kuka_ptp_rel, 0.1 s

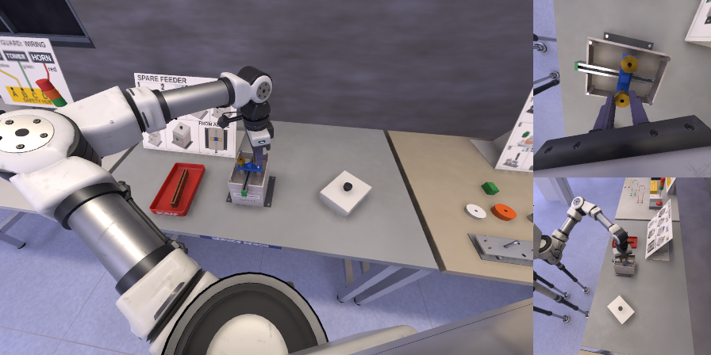R joints -47 112 88 110 69 84 -156, 688 -87 162, 0 -1 -100, 100 6 0, 25. Torso joints 594. Base. Camera 246 -17 583, 64 -14 -75, -22 -98 0

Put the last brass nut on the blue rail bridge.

PTP_REL {A1 0.11, A2 -0.16, A3 0.29, A4 0.01, A5 0.24, A6 -0.20, A7 -0.04}
GRIP(18.7)
